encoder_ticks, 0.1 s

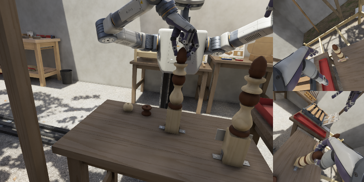R joints 102 37 -73 88 112 -78 -17, 540 -78 1054, -1 1 -100, 28 96 1, 26, tips 11 26 124, 25 64 125, 6 70 125, -10 43 55, -22 42 50. L joints 122 36 -78 78 84 -98 42, 587 194 1197, 0 0 -100, -100 0 0, 96, tips 15 12 123, 21 -106 124, 4 -106 125, -13 -107 122, -28 -104 102. Torso joints 550. Base. Camera 1185 -204 1131, -93 -6 -35, -8 100 4
3208,2464,1215,3055,3318,1156,1860,26,11,26,124,25,64,125,6,70,125,-10,43,55,-22,42,50,3437,2453,1163,2940,3006,929,2526,96,15,12,123,21,-106,124,4,-106,125,-13,-107,122,-28,-104,102,550,0,0,2048

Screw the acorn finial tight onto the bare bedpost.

3225,2475,1194,3080,3280,1182,1940,11,21,58,112,22,53,121,5,54,119,-10,43,55,-22,42,50,3435,2452,1162,2939,3005,931,2525,96,15,12,123,21,-106,124,4,-106,125,-13,-107,122,-28,-104,102,550,0,0,2048
